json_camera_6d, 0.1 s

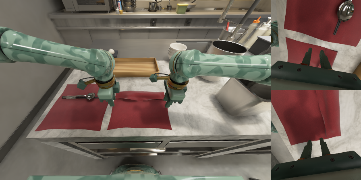R 149 57 440, -1 65 76, 3 -76 65, 27. L -109 52 443, 0 65 76, -1 -76 65, 27. Base. Head 0 49. Camera 417, 0 -66 -75
{"right": {"position": [0.149, 0.057, 0.440], "rotation": [-1.000, -0.027, 0.009, 0.026, -0.760, 0.649], "gripper": 0.027}, "left": {"position": [-0.109, 0.052, 0.443], "rotation": [-1.000, 0.010, -0.006, -0.012, -0.760, 0.649], "gripper": 0.027}, "base": [0.000, 0.000, 0.000], "head": [0.002, 0.852]}

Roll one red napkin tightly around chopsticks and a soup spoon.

{"right": {"position": [0.148, 0.091, 0.408], "rotation": [-1.000, -0.020, 0.003, 0.018, -0.754, 0.656], "gripper": 0.027}, "left": {"position": [-0.110, 0.088, 0.410], "rotation": [-1.000, 0.003, -0.001, -0.003, -0.758, 0.652], "gripper": 0.027}, "base": [0.000, 0.000, 0.000], "head": [0.002, 0.853]}
